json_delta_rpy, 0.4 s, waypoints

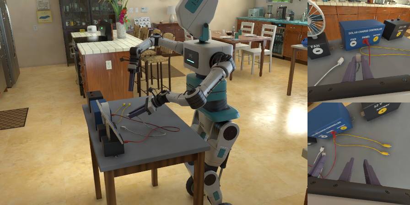R 478 -242 150, 22 24 -95, -39 -87 -31, 33. L 540 -3 63, 78 -40 -49, -34 -92 20, 17. Base. Camera 897 1615 736, -28 -90 -34, -95 31 -3

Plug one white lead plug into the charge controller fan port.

{"right": {"position": {"x": 0.1, "y": 0.5, "z": 0.0}}, "left": {"position": {"x": 40.6, "y": -19.4, "z": -11.4}, "rotation": {"roll": 9.2, "pitch": 2.9, "yaw": 13.3}, "grip": 0.00}, "base": {"forward": 0.2, "left": 0.0, "turn_left": 0.0}}
